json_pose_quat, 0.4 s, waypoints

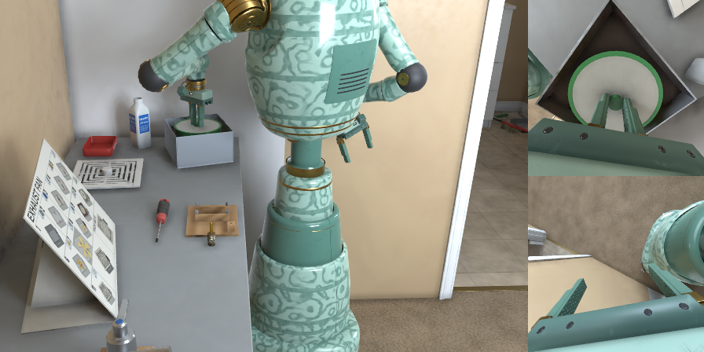R 12 -276 799, -29 -20 -94, -1 98 -21, 110. L 375 154 902, 0 -1 -100, 99 15 0, 24. Base. Camera -1225 1263 1579, 68 -60 -41, -66 -75 2
{"right": {"position": [0.012, -0.276, 0.799], "rotation": [0.147, -0.012, -0.984, 0.105], "gripper": 0.110}, "left": {"position": [0.375, 0.154, 0.902], "rotation": [0.004, 0.650, 0.760, -0.001], "gripper": 0.024}, "base": [0.000, 0.000, 0.000]}

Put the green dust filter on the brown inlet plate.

{"left": {"position": [0.376, 0.154, 0.892], "rotation": [0.005, 0.650, 0.760, -0.001], "gripper": 0.013}}
